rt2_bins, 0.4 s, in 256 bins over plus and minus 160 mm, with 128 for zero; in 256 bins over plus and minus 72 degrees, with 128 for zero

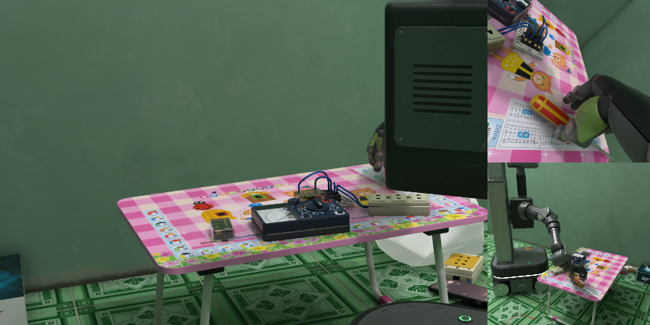R 321 -590 331, 11 4 -99, 93 34 11, 41, tips 16 21 113, 26 77 114, 7 79 114, -12 46 63, -26 44 58. Camera -175 918 766, 47 -85 -26, -88 -47 -5

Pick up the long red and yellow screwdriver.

0 128 128 159 128 128 128 133 128 128 128 128 128 128 128 128 128 128 128 128 128 128 128
